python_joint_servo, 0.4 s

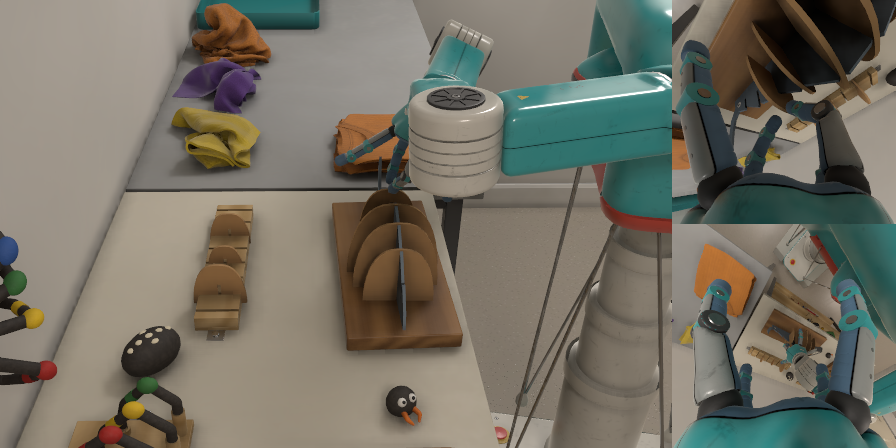R joints 122 47 -55 109 135 -104 11, 248 -80 440, 0 0 -100, 0 100 0, 126, tips 0 -73 123, 72 0 123, 0 72 123, -72 0 123. L joints 79 45 -73 124 65 -95 18, 416 134 139, 37 8 -93, -24 97 -1, 12, tips 0 12 123, 88 0 115, 0 -13 123, -87 0 116. Torso joints 430. Camera 333 1101 682, 15 -83 -54, -98 -18 1
right.servo_j([2.126, 0.819, -0.968, 1.908, 2.350, -1.814, 0.199])
right.gripper.move(0.126)
right.move_thumb(0.000, -0.073, 0.123)
right.move_index(0.072, 0.000, 0.123)
right.move_middle(0.000, 0.072, 0.123)
right.move_ring(-0.072, 0.000, 0.123)
left.servo_j([1.384, 0.782, -1.267, 2.167, 1.127, -1.662, 0.315])
left.gripper.move(0.012)
left.move_thumb(0.000, 0.012, 0.123)
left.move_index(0.088, 0.000, 0.115)
left.move_middle(0.000, -0.013, 0.123)
left.move_ring(-0.087, 0.000, 0.116)
torso.move(0.430)

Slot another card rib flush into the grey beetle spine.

left.servo_j([1.383, 0.776, -1.268, 2.184, 1.126, -1.672, 0.335])
left.gripper.move(0.003)
left.move_thumb(0.000, 0.007, 0.123)
left.move_index(0.097, 0.000, 0.108)
left.move_middle(0.000, -0.010, 0.123)
left.move_ring(-0.096, 0.000, 0.108)
